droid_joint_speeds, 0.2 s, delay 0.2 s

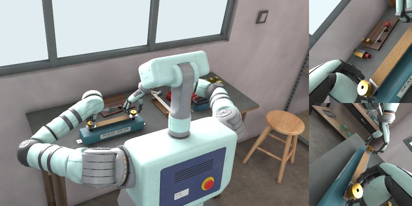R joints 73 52 -56 90 122 -77 -16, 530 -102 942, 0 -1 -100, 11 99 -1, 39, tips 13 13 105, 18 65 106, 3 65 105. L joints 63 45 -47 113 76 -109 96, 524 108 942, 0 0 -100, -99 11 0, 39, tips 12 -14 105, 18 -66 106, 3 -65 106. Torso joints 228. Base. Camera -503 450 1787, 70 -45 -56, -49 -87 9

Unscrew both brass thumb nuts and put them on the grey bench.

[0.17, 0.03, -0.28, 0.62, -1.51, -0.43, 3.17, 0.51, 0.000, 0.000, 0.000, 0.000, 0.000, 0.000, 0.000, 0.000, 0.000, -0.12, -0.02, 0.33, -0.56, 1.12, 0.56, -2.79, 0.50, 0.000, 0.000, 0.000, 0.000, 0.000, 0.000, 0.000, 0.000, 0.000, 0.000, 0.000, 0.000, 0.00]
